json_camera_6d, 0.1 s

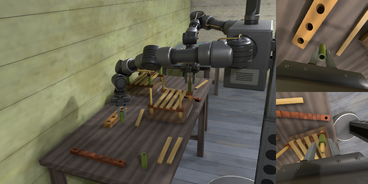R 343 -67 1628, 6 93 36, 88 12 -45, 40. L -94 134 1439, 5 93 36, 100 -6 1, 23. Base. Camera 715, -6 -93 -37
{"right": {"position": [0.343, -0.067, 1.628], "rotation": [0.465, -0.348, 0.814, 0.883, 0.121, -0.453], "gripper": 0.040}, "left": {"position": [-0.094, 0.134, 1.439], "rotation": [-0.036, -0.362, 0.932, 0.998, -0.064, 0.014], "gripper": 0.023}, "base": [0.000, 0.000, 0.000]}

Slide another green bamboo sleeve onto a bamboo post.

{"right": {"position": [0.342, -0.106, 1.614], "rotation": [0.466, -0.347, 0.814, 0.883, 0.120, -0.454], "gripper": 0.040}, "left": {"position": [-0.093, 0.092, 1.424], "rotation": [-0.037, -0.362, 0.931, 0.998, -0.066, 0.014], "gripper": 0.000}, "base": [0.000, 0.000, 0.001]}
